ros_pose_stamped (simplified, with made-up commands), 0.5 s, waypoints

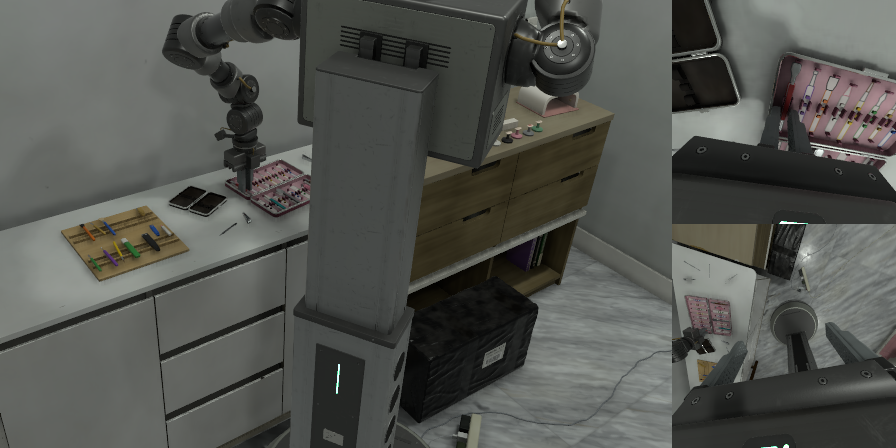R 456 14 1273, 0 0 -100, 0 -100 0, 110. L 358 520 792, 0 0 -100, 93 -37 0, 12. Base. Camera -1187 -377 1828, 78 31 -54, 41 -91 6
right_pose: {position: {x: 0.4564, y: 0.0143, z: 1.2725}, orientation: {x: 1.000, y: 0.000, z: 0.000, w: 0.000}}
right_gripper: {position: 0.1100}
left_pose: {position: {x: 0.3577, y: 0.5204, z: 0.7921}, orientation: {x: -0.826, y: -0.563, z: 0.001, w: 0.001}}
left_gripper: {position: 0.0123}
base: {forward: 0.0000, left: 0.0000, turn_left: 0.000}

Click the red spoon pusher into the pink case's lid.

right_pose: {position: {x: 0.4564, y: 0.0144, z: 1.2726}, orientation: {x: 1.000, y: 0.000, z: 0.000, w: 0.000}}
left_pose: {position: {x: 0.3614, y: 0.5312, z: 0.8027}, orientation: {x: -0.826, y: -0.563, z: 0.001, w: -0.001}}
base: {forward: 0.0001, left: 0.0000, turn_left: 0.000}
